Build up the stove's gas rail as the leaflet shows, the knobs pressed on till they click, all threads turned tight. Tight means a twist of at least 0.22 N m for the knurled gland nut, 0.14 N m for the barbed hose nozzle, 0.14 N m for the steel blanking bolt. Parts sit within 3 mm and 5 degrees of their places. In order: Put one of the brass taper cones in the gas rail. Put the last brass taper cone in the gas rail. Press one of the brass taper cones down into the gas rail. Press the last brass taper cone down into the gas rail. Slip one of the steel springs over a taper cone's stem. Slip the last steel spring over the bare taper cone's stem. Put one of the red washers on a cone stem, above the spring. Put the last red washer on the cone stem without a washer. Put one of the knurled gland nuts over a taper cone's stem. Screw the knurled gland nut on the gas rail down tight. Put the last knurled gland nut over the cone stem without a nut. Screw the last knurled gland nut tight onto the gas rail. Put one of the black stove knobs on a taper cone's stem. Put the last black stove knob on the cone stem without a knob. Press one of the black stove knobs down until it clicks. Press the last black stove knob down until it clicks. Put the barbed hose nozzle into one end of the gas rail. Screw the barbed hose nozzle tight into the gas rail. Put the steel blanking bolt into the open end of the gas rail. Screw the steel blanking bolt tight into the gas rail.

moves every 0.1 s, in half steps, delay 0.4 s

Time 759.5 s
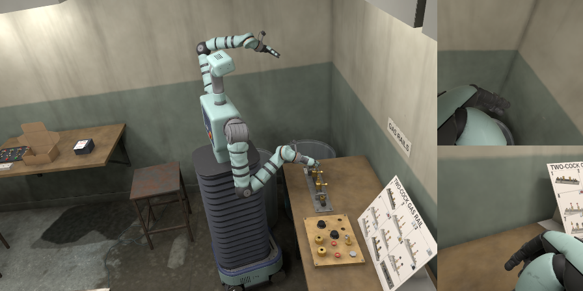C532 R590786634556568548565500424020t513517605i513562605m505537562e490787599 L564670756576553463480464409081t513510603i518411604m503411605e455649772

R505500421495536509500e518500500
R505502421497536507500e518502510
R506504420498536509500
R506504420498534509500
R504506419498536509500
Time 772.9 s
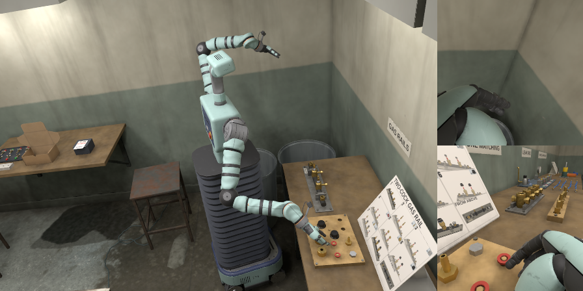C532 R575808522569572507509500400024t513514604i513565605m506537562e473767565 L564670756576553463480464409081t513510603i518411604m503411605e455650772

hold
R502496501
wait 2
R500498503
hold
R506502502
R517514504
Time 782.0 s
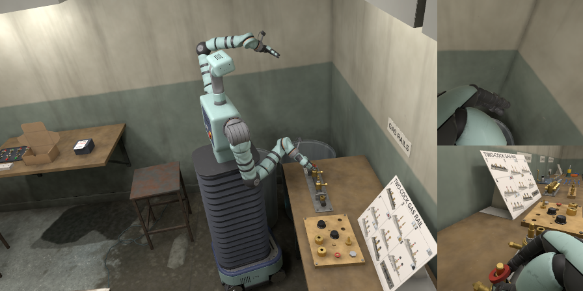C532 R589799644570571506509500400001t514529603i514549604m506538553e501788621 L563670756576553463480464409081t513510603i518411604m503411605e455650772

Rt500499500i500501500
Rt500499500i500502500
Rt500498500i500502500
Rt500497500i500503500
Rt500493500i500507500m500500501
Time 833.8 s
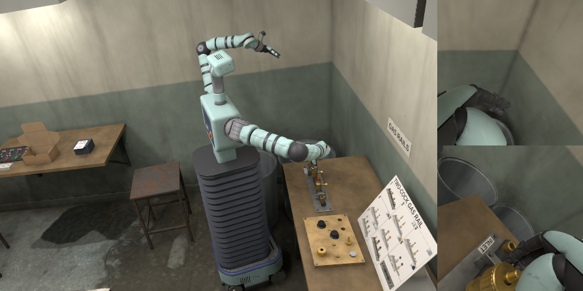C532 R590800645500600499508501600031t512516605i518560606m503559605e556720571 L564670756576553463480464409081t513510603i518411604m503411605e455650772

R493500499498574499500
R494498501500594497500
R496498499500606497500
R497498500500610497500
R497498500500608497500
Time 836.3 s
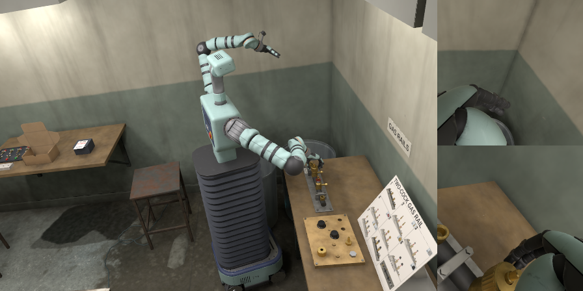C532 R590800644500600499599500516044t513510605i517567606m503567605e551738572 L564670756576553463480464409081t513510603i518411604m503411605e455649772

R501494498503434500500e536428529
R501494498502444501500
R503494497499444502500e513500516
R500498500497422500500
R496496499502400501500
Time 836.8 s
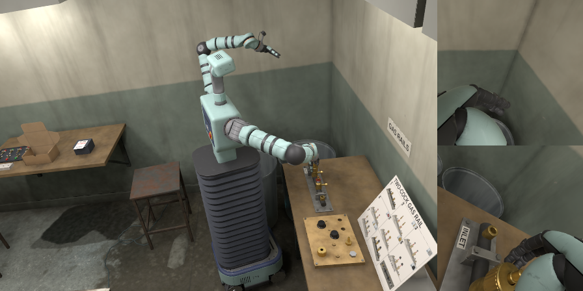C532 R589800644500600500548500588045t513510605i517568605m503569605e552720567 L564671756576553463480464409081t513510603i518411604m503411605e455650772

R494494501504392501500
R496496502503390500500
R499498502500390500500
R499496502497392500500e543510584
R497496500498392499500
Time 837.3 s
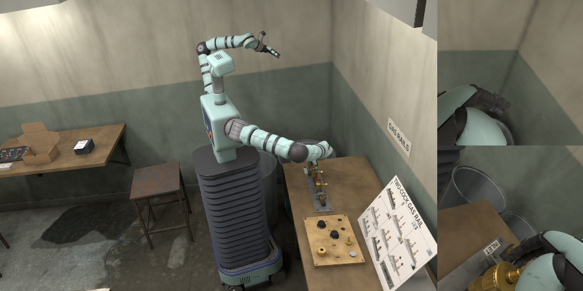C532 R590800644500600499477500597045t513510605i517568605m503569605e556721572 L564670756576553463480464409081t513510603i518411604m503411605e455650772

R497496500498390499500
R498496499497390497500
R498498496497390497500e520494568
R500498497497390497500
R501496498497392497500
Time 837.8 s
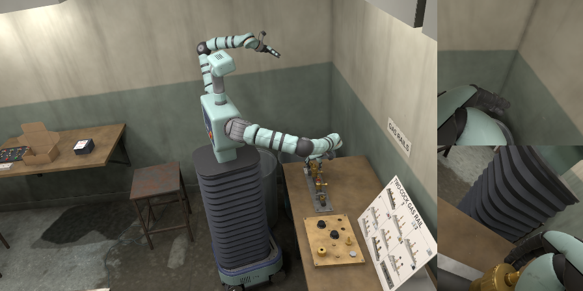C532 R590800644499600502404499530045t513510605i517568605m503569605e565728590 L564671756576553463480464409081t513510603i518411604m503411605e455649772

R500496500497392497500e507494526
R500496500497390497500
R500498497498390499500
R498498499500394500500
R498498499500410500500
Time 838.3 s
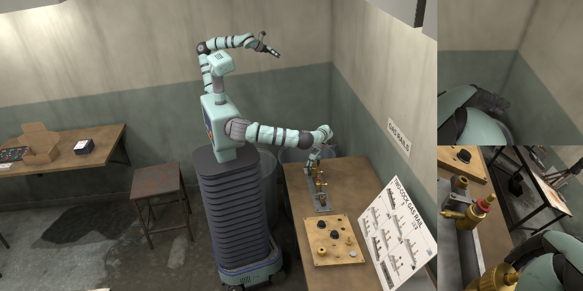C532 R590800644499600501426500433045t513510605i517568605m503569605e570728606 L564671756576553463480464409081t513510603i518411604m503411605e455649772

R498496499500430497500
R498498499500460497500
hold
hold
hold
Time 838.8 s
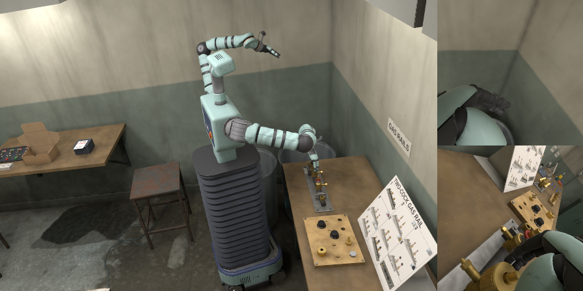C532 R590800644500600500512500401045t513510605i517568605m503569605e568730603 L564670756576553463480464409081t513510603i518411604m503411605e455650772

Rt500503500i501497500m500497500
Rt500505500i501495500m500495500
R498496499i500495500m500495500
Rt500505500i500494500m500495500
Rt500500499i500494500m500495500
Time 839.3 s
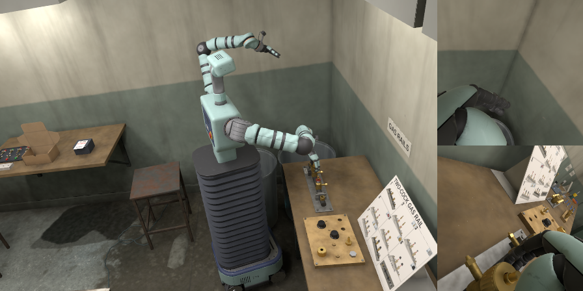C532 R590800644500600500523499403045t513510605i517568605m503569605e567732600 L564671756576553463480464409081t513510603i518411604m503411605e455650772

Ri500497500m500495500
Ri500500499m500495500
Rt500507499i500495499m500499499
Rt501518497i499489497m500496498
Rt502521496i499486497m500495498
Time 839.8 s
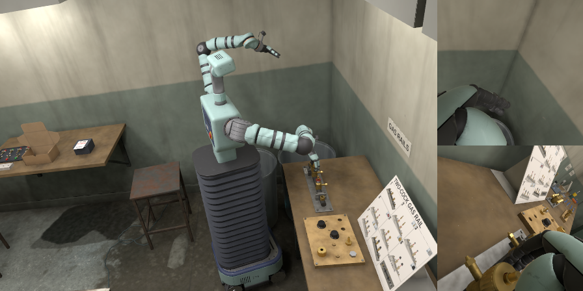C532 R590800644500600500523499403035t513513604i518561606m503561606e567732600 L564670756576553463480464409081t513510603i518411604m503411605e455650772

R497498500500504500500
R498498499502530501500i500486497m501494498
R497498497502562501500t502519496
R497498497500588500500t502520495
R497498500500602500500
R498498499500606500500t502523494i499485496m500493498
R497498497500606500500t503525493i499483495m500492498
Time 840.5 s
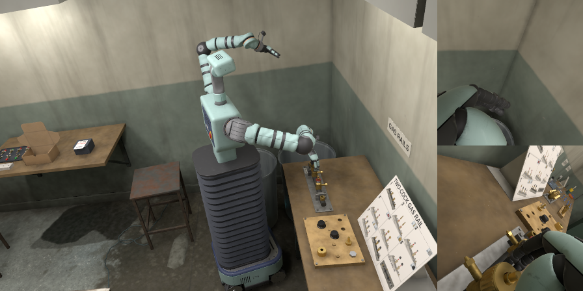C532 R590800644500600500513500401032t513516604i518560605m503560605e568731602 L564670756576553463480464409081t513510603i518411604m503411605e455650772

R497498497500606500500t504527492i499481494m500491497
R496498499500608500500
R497498497500608500500
R497498497501606498500i498482495
R497498497501606498500
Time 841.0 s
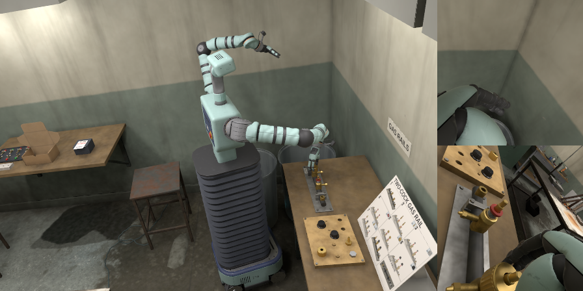C532 R590800644500600500428500431031t512516604i519560605m504560605e570726607 L564671756576553463480464409081t513510603i518411604m503411605e455650772

R497498497503608500500
R497498497503608500500e468492419
R497498497500606500500
R498498499500608500500
R498498499501606498500t506527492
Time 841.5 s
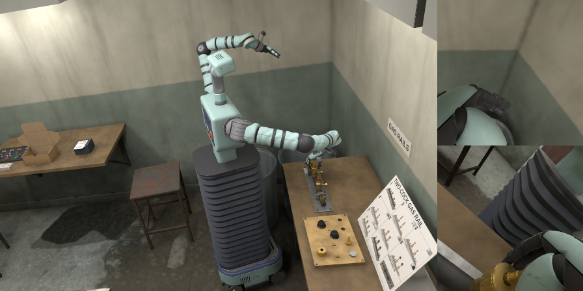C532 R590800644500600499404500527031t512516604i519560605m504559605e567726594 L564670756576553463480464409081t513510603i518411604m503411605e455650772

R497498497500604497500e472462452
R497500497498600496500
R497500497500580497500
R493498499503558500500e501464498
R492498501503548500500
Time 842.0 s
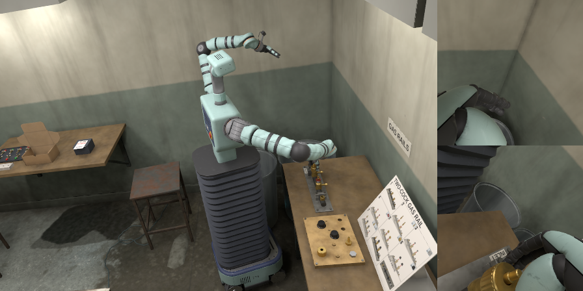C532 R590800645499600499474500597031t512516604i519560606m504560605e558723574 L564670756576553463480464409081t513510603i518411604m503411605e455650772

R493498502500548500500e470550468
R494500501498562499500e460582467
R494500501497586497500
R496498499498604496500
R497498500498610496500
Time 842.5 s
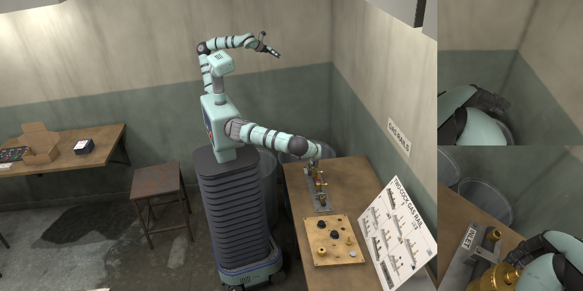C532 R590800644499600500544500590031t513516604i518560606m504560605e556713570 L564671756576553463480464409081t513510603i518411604m503411605e456650772

R497498500500610497500
R497498500500608497500
R497498500497600497500e520562570
R497498500497586497500
R497496503497560497500
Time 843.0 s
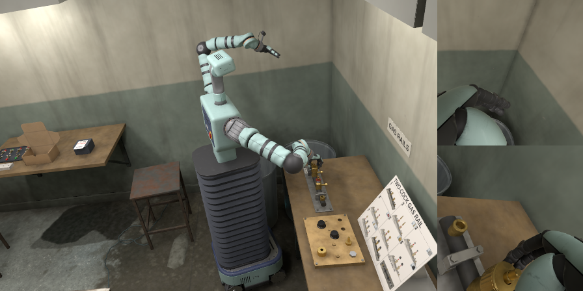C532 R590800644499600500596501528031t513516604i518561606m504560605e550734568 L564670756576553463480464409081t513510603i518411604m503411605e455649772

R499496502498526499500
R499496502498506499500
hold
hold
Rt502514497i499490497m500496499
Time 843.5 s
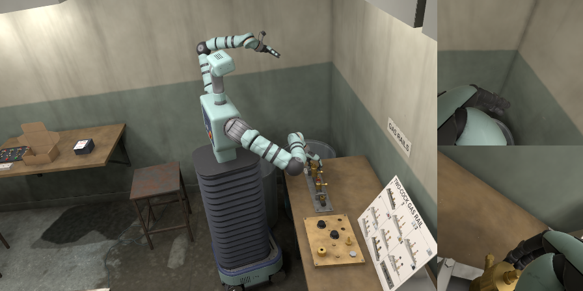C532 R590800644500600501585500447031t514516604i518561606m504560605e553748584 L564671756576553463480464409081t513510603i518411604m503411605e455649772

R499496502500498500500t500501500i500500501m500499500
R499496502500496500500t500499500i500501500m500501500
R497496500500488500500t500499500i500501500m500502500
R497498500500464500500t500498500i500502500m500502500
R497498500500440500500t500498500i500502500m500502500
R498496499500416500500t500494500i500507500m500506500e488450439
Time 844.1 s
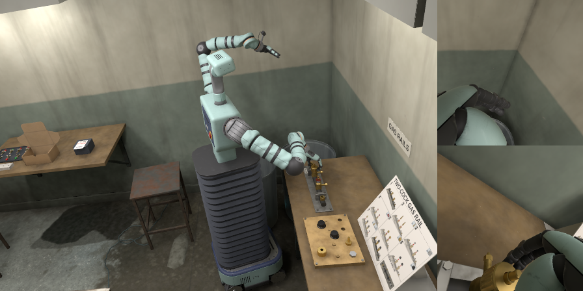C532 R590800644500600500583500445033t513515604i518561606m503560605e554749585 L564670756576553463480464409081t513510603i518411604m503411605e455649772

R498496499500400500500t500496500i500505499m500506500
R497496500500392500500t500498500m500504500
R496496499502390501500e486426450
R496498499502392501500i499500500
R497496500502396501500
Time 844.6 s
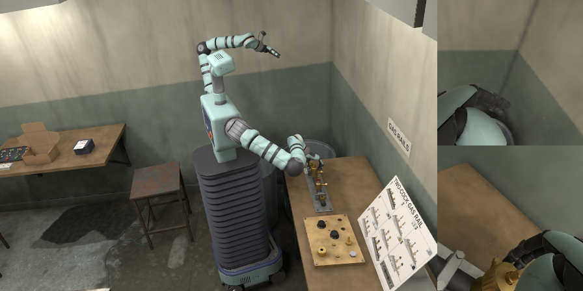C532 R590800645500600500599500485040t513512604i518565606m503564605e552743576 L564671756576553463480464409081t513510603i518411604m503411605e455649772

R500494500503414500500e530420514
R500494500504434501500
R501494498502442501500e530454530
R503496497498440499500e508504509
R500496497498420499500
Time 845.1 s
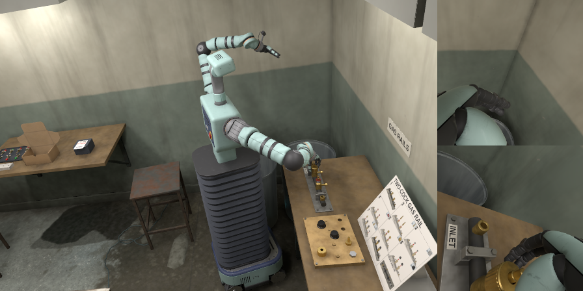C532 R589801645499600499565501576046t513510604i518569605m503568605e550724566 L564670756576553463480464409081t513510603i518411604m503411605e455649772

R496496499500400503500
R495494503503390503500
R497496503502390501500
R499498502500392500500
R497496500500392500500e541510582
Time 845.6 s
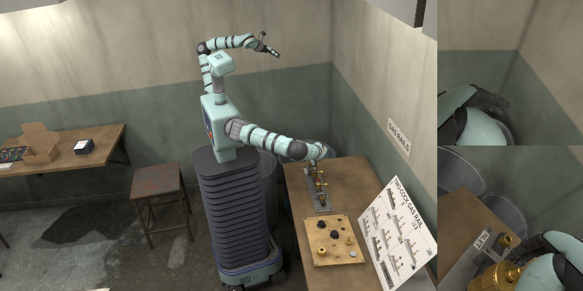C532 R590800644501600498505502600046t513510604i517568605m503568605e555719570 L564671756576553463480464409081t513510603i518411604m503411605e455650772

R497496500498390499500
R497496500497390497500
R498498499497390497500
R498498499497390497500
R500496497497392497500e514494553
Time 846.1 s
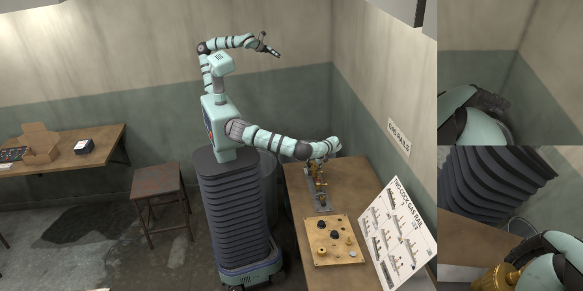C532 R590800644499600501417499556046t513510604i517568605m503568605e564728587 L564671756576553463480464409081t513510603i518411604m503411605e455650772

R500496497497392497500
R498498499498390499500e507494526
R500498500498390499500
R500496500498392499500
R498496499498396499500
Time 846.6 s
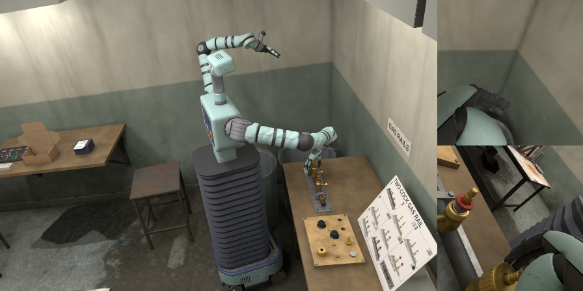C532 R590800644500600501410500457046t513510604i517568605m503568605e569728604 L564670756576553463480464409081t513510603i518411604m503411605e455649772

R498498499500410497500
R498498499501432498500
R498498499500464500500
hold
R500498500
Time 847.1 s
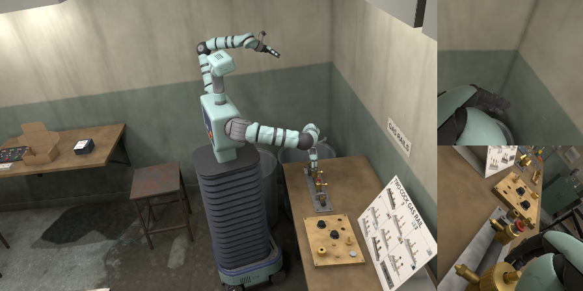C532 R590800644499600500491500400046t513510604i517568605m503568605e569729604 L564671756576553463480464409081t513510603i518411604m503411605e455650772

hold
hold
Rt500501500
Rt500505500i500495500m500495500
hold
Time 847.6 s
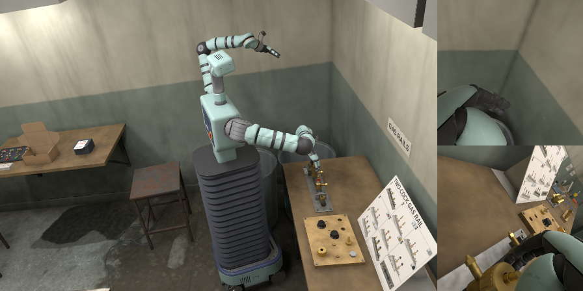C532 R590800644500600500523500403046t513510604i517568605m503568605e567732600 L564670756576553463480464409081t513510603i518411604m503411605e455649772

Rt500505500i500495500m500495500
Rt500504500i500495500m500495500
Rt500499500i500495500m500495500
Ri500499500m500495500
Rt500511498i500493499m500497499
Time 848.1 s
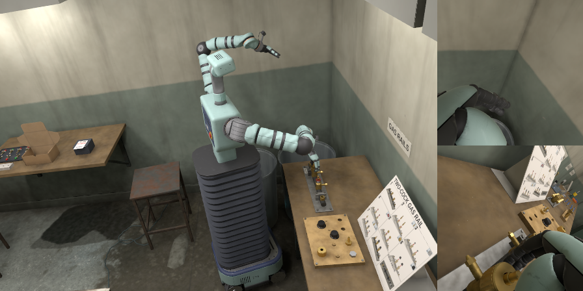C532 R590800644500600500523500403038t513514605i517564605m503564605e567732600 L564670756576553463480464409081t513510603i518411604m503411605e455649772

Rt502530491i500481494m500491496
Rt505545480i499471488m501486494
Rt506546477i499469487m501484494
R498496499500526500500t506546476i496469486m501482493
R497498497500570500500i492472487
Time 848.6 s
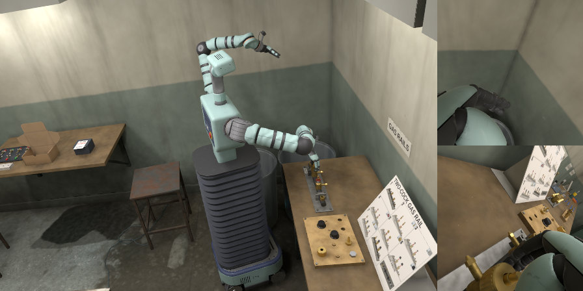C532 R590800644500600500523500403033t513515604i517561605m503560605e567732600 L564670756576553463480464409081t513510603i518411604m503411605e455649772

R495498496500598500500t508543479i495473488m500483493
R494498498500606500500t509546475i497470486m501482492
R494498498500608500500m501482493
R494496498500608500500
R496498499500606500500
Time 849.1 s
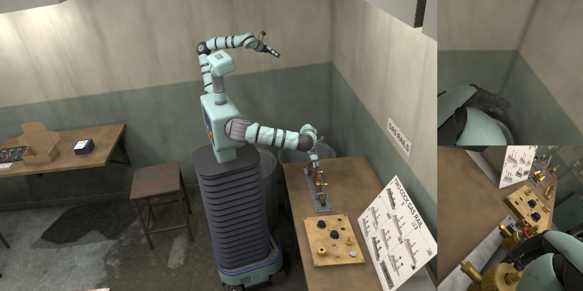C532 R591800644500600500489500401029t511517604i519559605m503560605e569730604 L564671756576553463480464409081t513510603i518411604m503411605e455649772

R496498499500606500500
R496498499500606500500
R496498499500604500500
R496498499500604500500
R496498499500606500500
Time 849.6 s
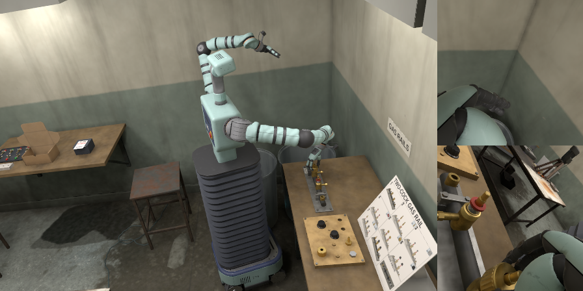C532 R590800644500600500409500458029t515517604i519559605m502558605e570726606 L564670756576553463480464409081t513510603i518411604m503411605e455650772

R496498499501606498500
R497498500501604498500t503547475i498469486e463488421
R497498500501604498500
R497498500501606498500
R497498500501600498500e471464450
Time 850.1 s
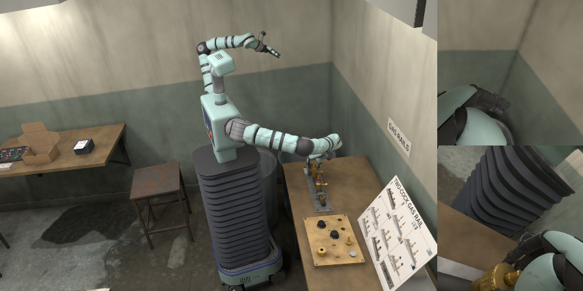C532 R590800644500600499417500555029t515517604i519559605m502558605e565727590 L564670756576553463480464409081t513510603i518411604m503411605e455650772

R500498500501588498500
R501500498501578498500
R500498500501562498500
R497498500500546500500
R497498500500540500500
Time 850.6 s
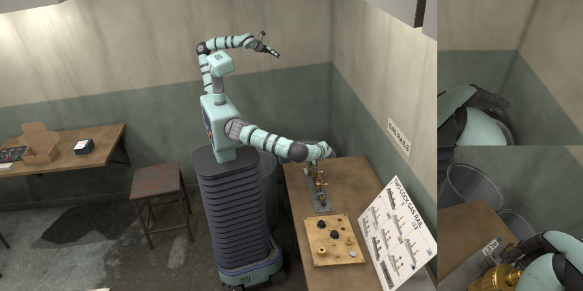C532 R590800644500600499499501600029t511517604i520559605m502560605e556720572 L563670756576553463480464409081t513510603i518411604m503411605e455650772

R500498500500540500500t509543479i497472488m502482493
R501496498501526498500t511546475i497470486m502480492
R501496498501510498500
Rt510546475
Rm501481492
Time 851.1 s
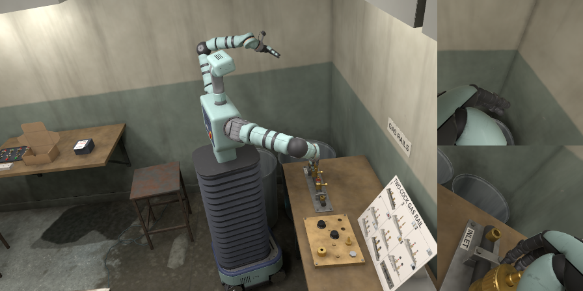C532 R590800645499600500549500587029t509517604i520558605m502560605e555713570 L564671756576553463480464409081t513510603i518411604m503411605e456649772

R498498499498502499500
R498498499498514499500
R498498499499528502500
R498498499500534500500
R498498499498536499500
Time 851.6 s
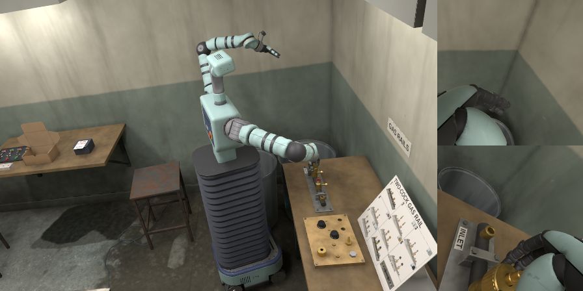C532 R590800645500600501556500583029t512517604i519559605m502559605e553717568 L564671756576553463480464409081t513510603i518411604m503411605e455649772

R500498497500538500500
R500498497500538500500
R500496497500536500500
R500496497501536498500
R500498497500538497500
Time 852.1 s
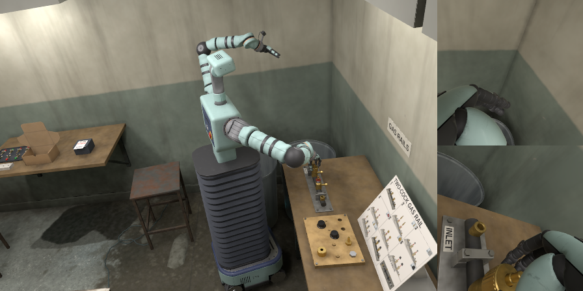C532 R590800645500600500576500565029t511517604i519559605m502559605e551723566 L564671756576553463480464409081t513510603i518411604m503411605e455649772

R500498497498538499500e509518515
R501496496500538500500t511546475
R499496494500538500500
R499498494500538500500
R499498494500538500500
